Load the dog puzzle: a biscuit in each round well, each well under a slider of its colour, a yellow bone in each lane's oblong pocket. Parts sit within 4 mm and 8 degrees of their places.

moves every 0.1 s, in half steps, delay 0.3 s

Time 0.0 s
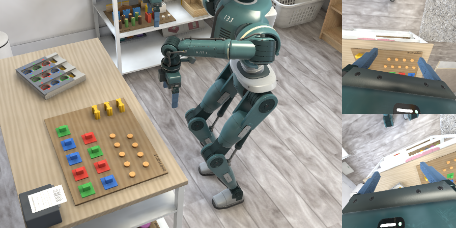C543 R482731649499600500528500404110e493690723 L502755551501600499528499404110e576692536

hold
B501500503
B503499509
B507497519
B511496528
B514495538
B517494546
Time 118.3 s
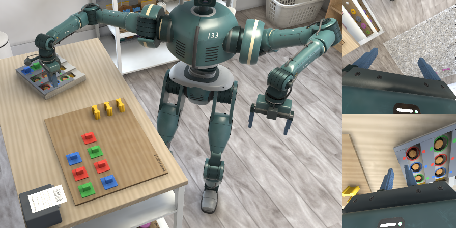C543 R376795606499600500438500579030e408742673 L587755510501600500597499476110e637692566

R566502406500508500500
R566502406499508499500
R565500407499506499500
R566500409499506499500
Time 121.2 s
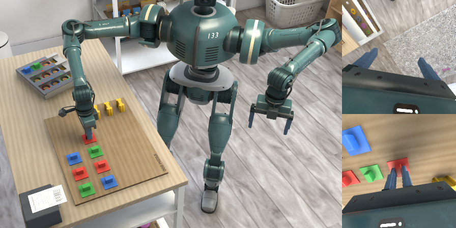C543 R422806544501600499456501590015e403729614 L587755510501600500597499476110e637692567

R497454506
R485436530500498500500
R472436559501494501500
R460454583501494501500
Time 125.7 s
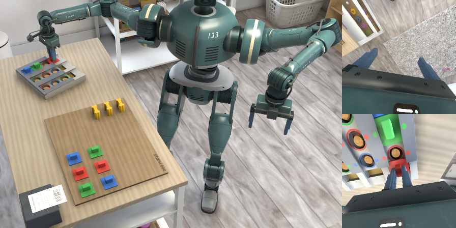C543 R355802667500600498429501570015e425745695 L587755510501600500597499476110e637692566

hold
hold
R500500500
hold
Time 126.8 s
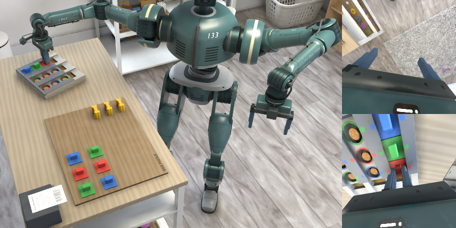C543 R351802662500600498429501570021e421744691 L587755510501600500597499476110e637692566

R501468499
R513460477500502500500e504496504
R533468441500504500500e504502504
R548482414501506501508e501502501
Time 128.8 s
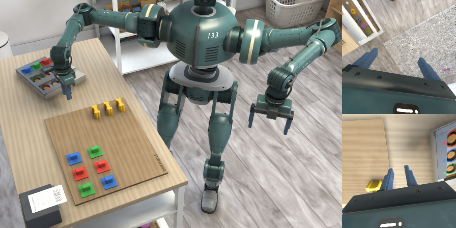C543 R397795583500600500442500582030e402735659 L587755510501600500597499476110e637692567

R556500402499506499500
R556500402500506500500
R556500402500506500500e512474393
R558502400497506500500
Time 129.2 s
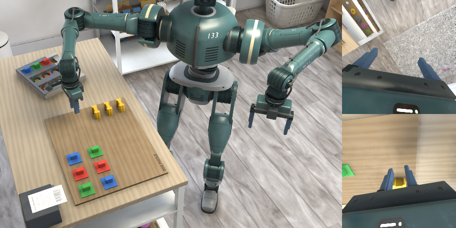C543 R408795565500600500446500584030e399730637 L587755510501600500597499476110e637692566

R556500402497506500500
R555502406500506500500
R550504415500506500500
R540510431500506500500
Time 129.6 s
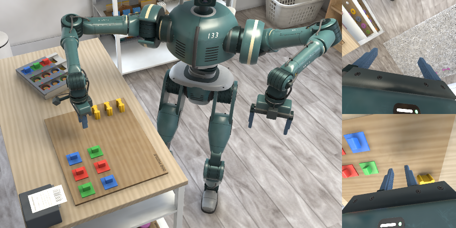C543 R420795544500600500450500586030e403726613 L587755510501600500597499476110e637692566

R527512454499506499500
R515510475
R504504490499502501500
R500502497
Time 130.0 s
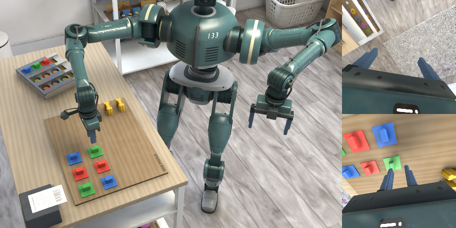C543 R430796528500600501454499589030e410727598 L587755510501600500597499476110e637692566

hold
hold
R500516500499502499500
R500532500
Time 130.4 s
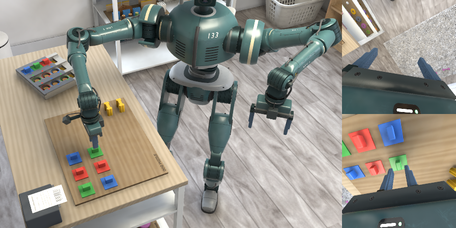C543 R431797525500600500455500589030e411727596 L587755510501600500597499476110e637692566

R499542501
R500538500499500501480
R501526501
R501512501
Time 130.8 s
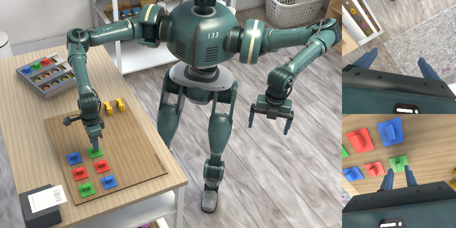C543 R431801525500600500456500590030e411729596 L587755510501600500597499476110e637692566

hold
hold
R499480501
R497458506500500500494
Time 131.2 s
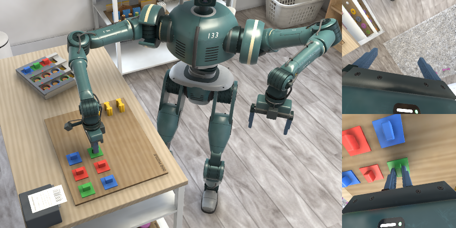C543 R431806525500600499456501590015e411731596 L587755510501600500597499476110e637692567

R488438527500498500500
R476436555501496499500
R466452578501494499500e464476579
R461474592503494500500
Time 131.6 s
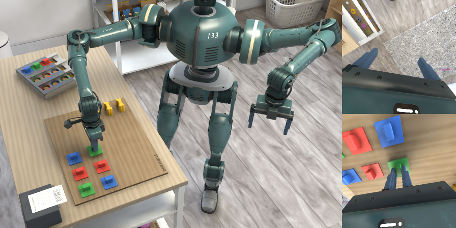C543 R431800527499600499456501590015e409728599 L587755510501600500597499476110e637692567

R459490599503494503500
R461498600503494503500
R460500602503494500500
R458500600503494500500
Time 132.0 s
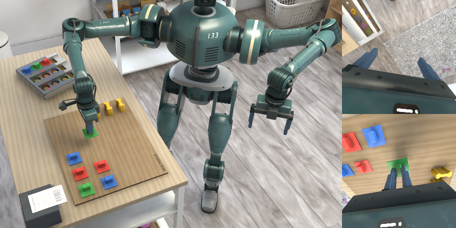C543 R423791544499600500452500588015e402725618 L587755510501600500597499476110e637693567

R457498599503494500500
R458500600503492503500
R459500599503492503500
R459498599503494500500
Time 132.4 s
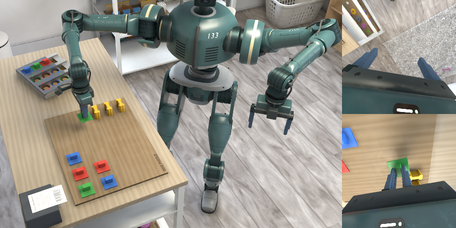C543 R415791565499600501448499585015e399730641 L587755510501600500597499476110e637693567

R458498600503494500500
R458500600501494501500e539538596
R461500600503494503500e544538588
R461500600504494501500e548534580
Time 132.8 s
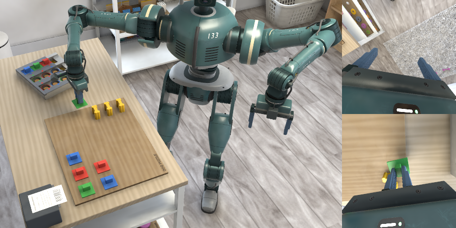C543 R405791587498600502444498583015e403737664 L587755510501600500597499476110e637693567

R458500600503494500500
R458500600503494500500
R460500602503494500500
R459498599503494503500e553486561
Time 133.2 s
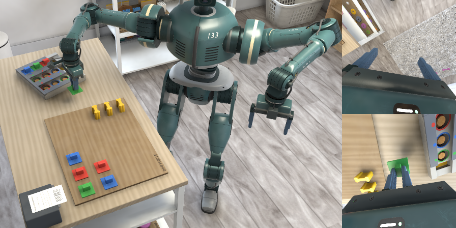C543 R397791608497600503440496580015e414744682 L587755510501600500597499476110e637692567

R459498599503494503500e553486555
R459498599501494501500e550496544
R459502599503494500500e547500538
R459504599503494500500e541500530
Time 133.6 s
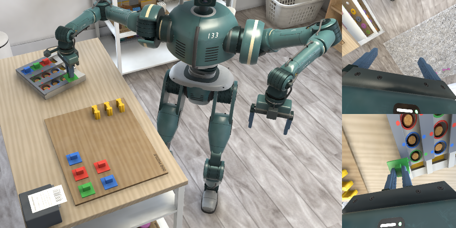C543 R387791629496600504436495577015e425743696 L587755510501600500597499476110e637693567

R463512589501494501500e535498524
R470522576501494501500e529500519
R479528552503492503500e516502509
R490528526503494503500e511508505
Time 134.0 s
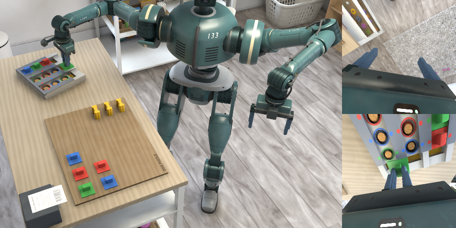C543 R378792650496600504433494574015e434743702 L587755510501600500597499476110e637692567

R497516509501496501500e504506501
R499506501
hold
hold
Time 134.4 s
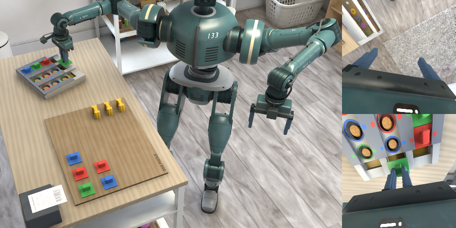C543 R375798659494600506430492571015e437745704 L587755510501600500597499476110e637692566

hold
hold
hold
R499498499
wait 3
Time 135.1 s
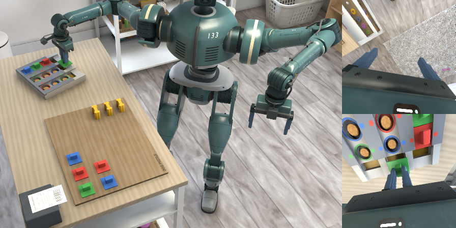C543 R374798659494600505429492570015e437745704 L587755510501600500597499476110e637692566

R503508500
R504516501497500500500
R506518500
R506516497
R500512494494500495500
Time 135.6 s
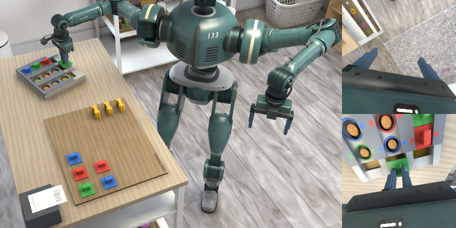C543 R375800659494600505429493570015e437745704 L587755510501600500597499476110e637692567

R494508495488500492500
R487506491490500493500
R481504485496500496500
R472502474
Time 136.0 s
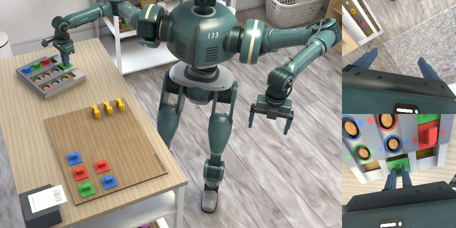C543 R375802659498600500429498571015e437746704 L587755510501600500597499476110e637692566

R462502462501500499500e452500466
R447502448e442504454
R437502438e432496441
R431502433e434492436
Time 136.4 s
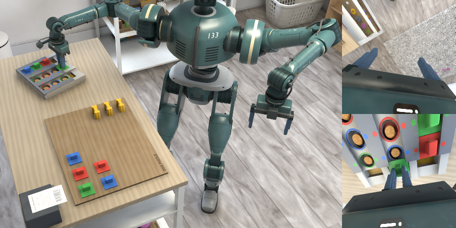C543 R369802653500600498429501570015e430746699 L587755510501600500597499476110e637692566

R433502434e435486431
R439502440e444484434
R452502449e458490442
R465502464
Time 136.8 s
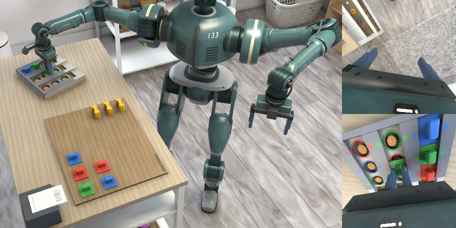C543 R355802639500600499429501571015e416744685 L587755510501600500597499476110e637692566

R477502478
R490502490
hold
hold
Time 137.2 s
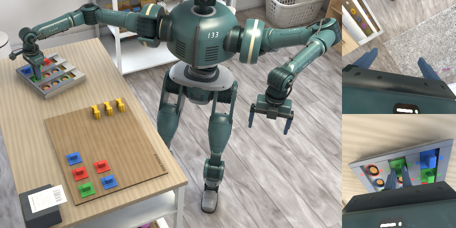C543 R347802631500600499429501571015e409742675 L587755510501600500597499476110e637692566

R499502501500500500510
R499502501500500500507
hold
hold
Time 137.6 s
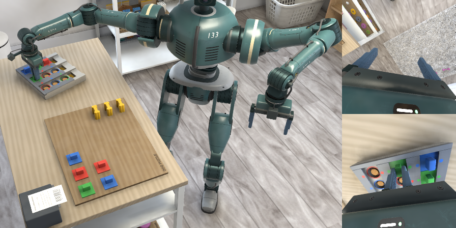C543 R347802631500600499429501571020e409742675 L587755510501600500597499476110e637692566

R501496499
R501478499
R505460491
R526462464500502500500
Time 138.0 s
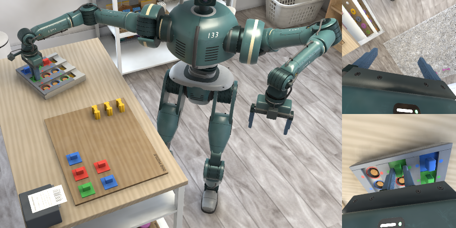C543 R347802631500600499429501571022e409742675 L587755510501600500597499476110e637692566

R550476432500506500508
R561490414500506500500e493502488
R565496410500506500500
R565500410500506500500
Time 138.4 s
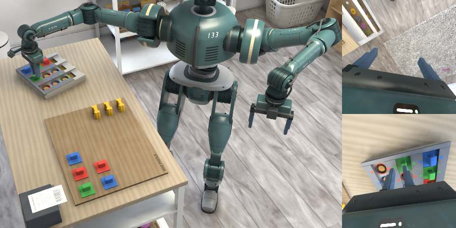C543 R352795623500600499431501572026e409741675 L587755510501600500597499476110e637692566

R566500411500506500500
R565502410500506497500
R566502409500506497500
R565500410500506500500
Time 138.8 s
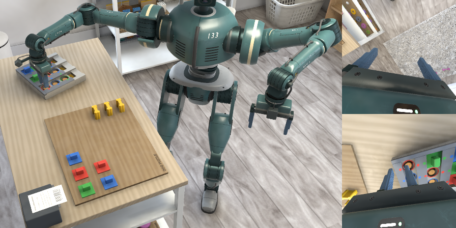C543 R368794602499600499434500575030e406739670 L587755510501600500597499476110e637692567

R566500411500506500500
R566500411499506499500
R565500410499506499500
R565500410500506500500
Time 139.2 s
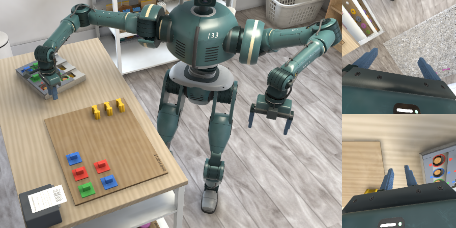C543 R381794586500600500437500578030e401735658 L587755510501600500597499476110e637692566

R565500410500506500500e494474415
R565500410500506500500e497474412
R565498410497506500500e503476412
R566502411499506499500e510480408
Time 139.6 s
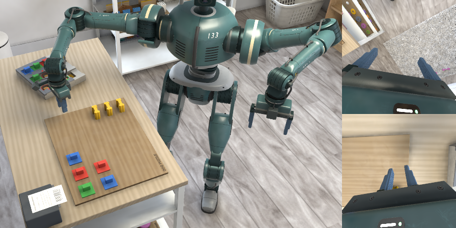C543 R395795567500600500441500581030e399731641 L587755510501600500597499476110e637692566

R565500410500506500500
R565500410500506500500
R566500411500506500500
R565500413500506500500
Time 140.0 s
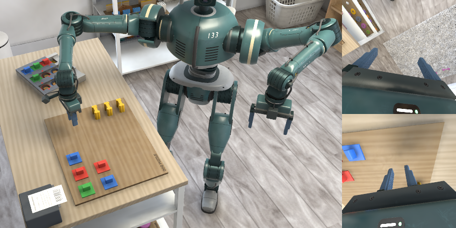C543 R410794548500600500445500583030e401726621 L587755510501600500597499476110e637692566

R566500411499506499500
R565502410497506500500
R565504413499506501500
R560504419500506500500
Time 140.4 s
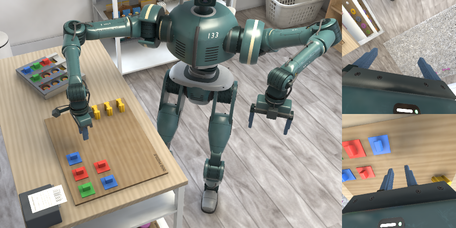C543 R424794529500600500449500586030e409725601 L587755510501600500597499476110e637692566

R553506429500506500500
R538510448500506500500
R524512468
R511508485497504500500
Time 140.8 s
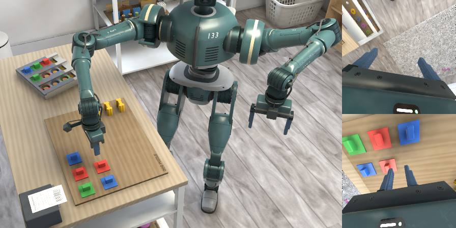C543 R437795511500600501453499588030e421727583 L587755510501600500597499476110e637692566

hold
hold
hold
hold
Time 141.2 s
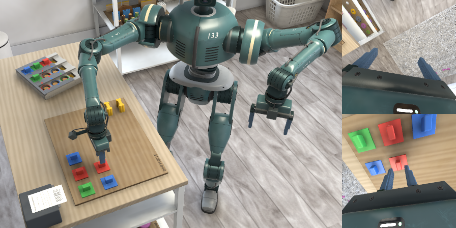C543 R441797507500600500455500590030e426728580 L587755510501600500597499476110e637692566

R499516499
R499532499500502500500
R500540500
R500536500500500500480
R500524500
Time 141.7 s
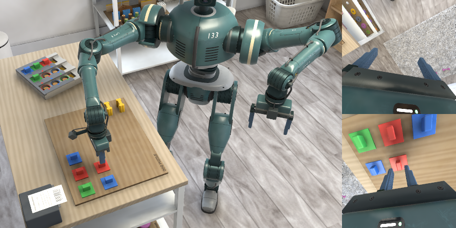C543 R440799507500600500455500590030e426730579 L587755510501600500597499476110e637692567

hold
R500502500
hold
hold
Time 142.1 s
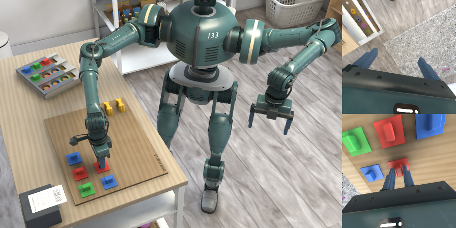C543 R440805507500600500456500590016e426733579 L587755510501600500597499476110e637692566

R499480501500500500494e497482503 Le499500499
R496456507
R487438532500498500500
R475438562501496501500
R463454586501494501500
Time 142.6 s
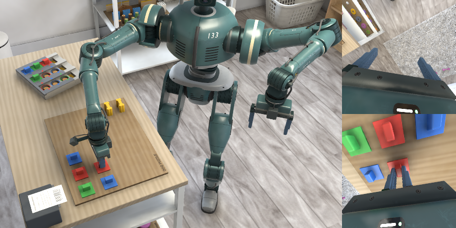C543 R440802507500600500456500590015e425729580 L587755510501600500597499476110e637692566

R457476599503494500500
R457492605503494500500
R455498606503494500500
R455500606503494500500
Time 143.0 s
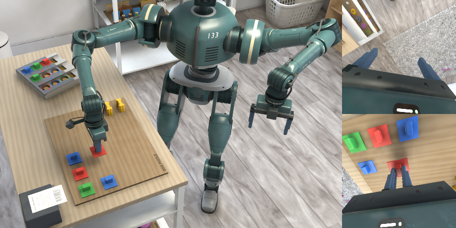C543 R434792521499600500453500588015e412723595 L587755510501600500597499476110e637692566

R455500606501494501500
R455500606501494501500
R455500606503494500500
R455500606504494501500
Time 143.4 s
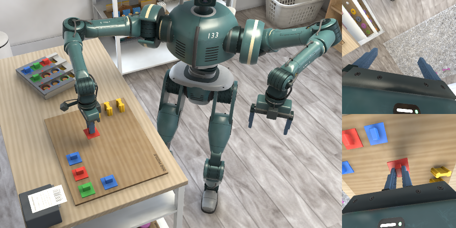C543 R425791543499600501449499586015e402724617 L587755510501600500597499476110e637692566

R455500606503494503500
R457500605501494501500
R455500606503494500500
R454498605503496500500e526542609
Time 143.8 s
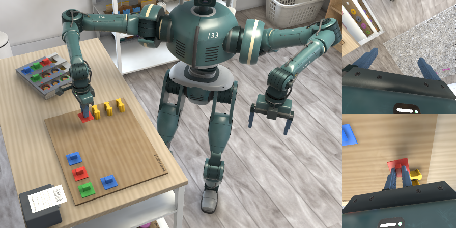C543 R415791566498600502445498584015e399730641 L587755510501600500597499476110e637692566

R455498603504496501500e533546602
R457500605504494501500e541548593
R455500606504494501500e550544593
R455500606501494501500e557536589
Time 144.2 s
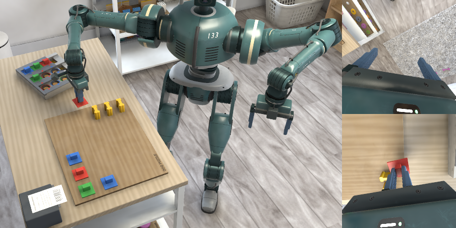C543 R405791588498600502442497581015e404739665 L587755510501600500597499476110e637693567

R457500605501494501500e556510580
R457500605503494500500e553486572
R455498606504494501500e555478568
R455498606503494503500e556490558
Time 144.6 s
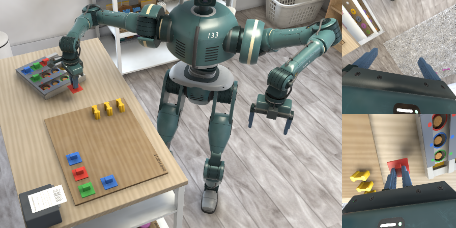C543 R396791611497600503438496579015e415746684 L587755510501600500597499476110e637692566

R457498605501494501500e554500548
R457500605501494501500e551498542
R457504605501494501500e545496534
R461512595503494500500e536498526
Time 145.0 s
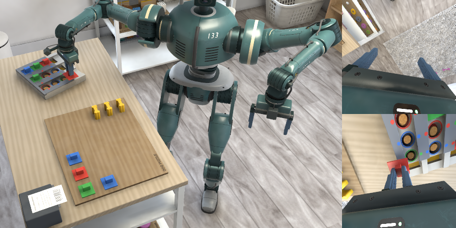C543 R386791633496600504435494576015e427743697 L587755510501600500597499476110e637692567

R466522580503494500500e527502517
R478528553503494503500e516504509
R488528527503494503500e513508507
R496518510e504506501
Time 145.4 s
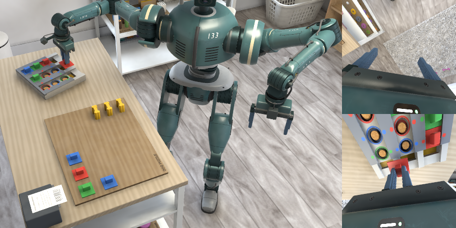C543 R376794656496600505431494572015e435743703 L587755510501600500597499476110e637692567

Re500500500
hold
hold
R500506500497500500500
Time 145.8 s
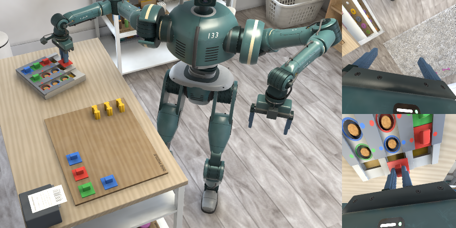C543 R375798659494600506429492570015e437744704 L587755510501600500597499476110e637692566

R501512499
R503514497
R503514494497500500500
R500514494493500496500
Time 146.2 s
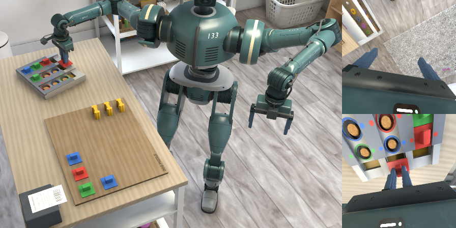C543 R375799659494600505429493570015e437745704 L587755510501600500597499476110e637692567

R496510496488500492500
R488506492490500493500
R481502485496500496500
R472502474
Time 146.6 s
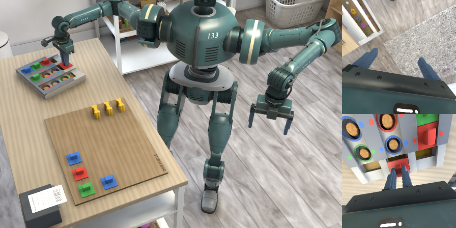C543 R375802659496600501429496570015e437746704 L587755510501600500597499476110e637692567

R463502463501500499500e458504469
R452502452
R443502444
R446500447
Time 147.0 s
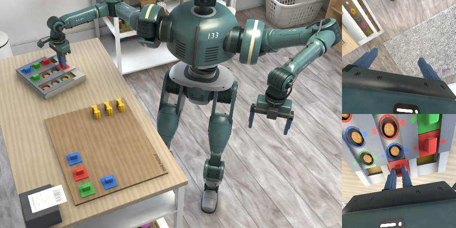C543 R369802653500600499429501570015e430746699 L587755510501600500597499476110e637692566

R455500455
R468500467e471500467
R478500480
R490500490
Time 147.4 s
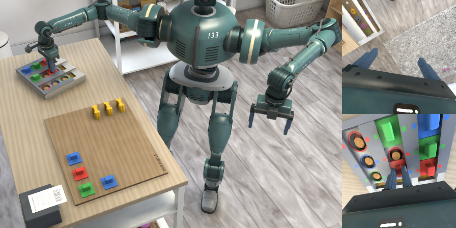C543 R359802643500600499429501571015e418744688 L587755510501600500597499476110e637692566

hold
hold
hold
hold
